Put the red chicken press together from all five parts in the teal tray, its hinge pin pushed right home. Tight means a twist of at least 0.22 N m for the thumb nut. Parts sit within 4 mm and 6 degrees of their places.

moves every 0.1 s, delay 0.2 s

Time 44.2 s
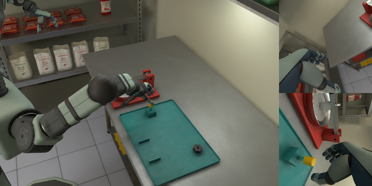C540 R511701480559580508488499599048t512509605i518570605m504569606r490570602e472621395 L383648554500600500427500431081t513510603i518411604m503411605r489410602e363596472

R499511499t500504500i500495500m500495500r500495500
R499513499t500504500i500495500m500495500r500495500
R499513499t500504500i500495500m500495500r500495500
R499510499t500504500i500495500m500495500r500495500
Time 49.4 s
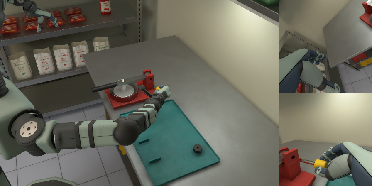C540 R522701498479551583589475538016t513524605i518552605m503552605r490546602e487657389 L383648554500600500427500431081t513510603i518411604m503411605r489410602e363596472

hold
hold
R498499502501500500500
R497499505501500501500
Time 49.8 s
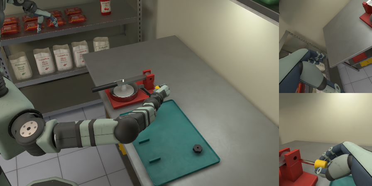C540 R522701500479551583589475538016t512524604i518552605m503552606r490546602e487657390 L383648553500600500427500431081t513510603i518411604m503411605r489410602e363596472

R497499507501500501500
R497499507
R497499506501500500500
R497499504
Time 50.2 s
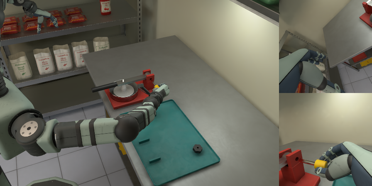C540 R521702502478550584589475538016t512524604i518552605m503552606r490546602e487658391 L383648554500600500427500431081t513510603i518411604m503411605r489410602e363596472

R497499505
R496498507
R496499506
R497499504
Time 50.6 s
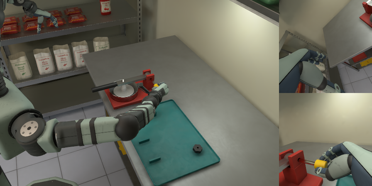C540 R520701505478549584589475537016t512524604i518552605m503552606r490546602e487658394 L383648553500600500427500431081t513510603i518411604m503411605r489410602e363596472

R498499502
hold
hold
R498499502
